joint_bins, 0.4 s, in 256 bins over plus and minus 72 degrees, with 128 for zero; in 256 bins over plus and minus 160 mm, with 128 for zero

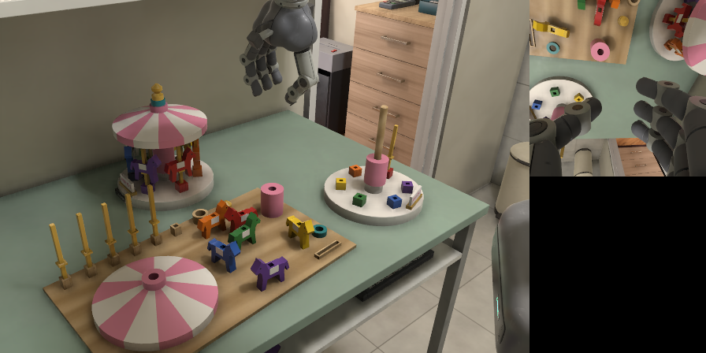R joints 3 23 -33 100 -5 53 -31, 563 -322 297, 16 -22 -96, 91 -34 23, 39, tips 0 -32 176, 30 30 178, 0 30 178, -30 30 178. Torso joints 831. Base. Camera 273 569 635, 29 -82 -50, -94 -34 1

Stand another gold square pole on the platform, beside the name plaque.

111 147 129 112 121 138 153 64 128 128 128 128 128 128 128 128 128 128 128 128 128 128 128 128
